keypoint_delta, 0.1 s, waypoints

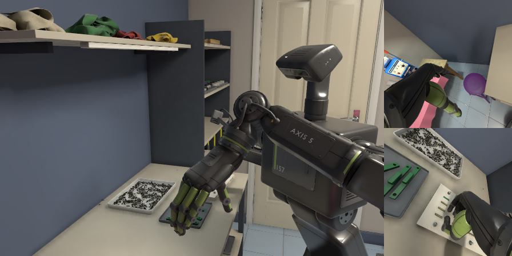R 81 618 1315, 10 99 -6, -88 12 46, 4, tips 18 34 106, 18 61 108, 7 44 74, -10 40 66, -21 39 59. L 18 300 512, 0 100 0, 88 0 48, 96, tips 15 12 123, 21 -106 124, 4 -106 125, -13 -107 122, -28 -104 102. Base. Camera 662, 0 24 97, 100 1 0

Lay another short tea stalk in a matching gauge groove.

R464490492503499499495500503t500499500i500500500m500500500r500501500l500500500 L500500500 B500500500
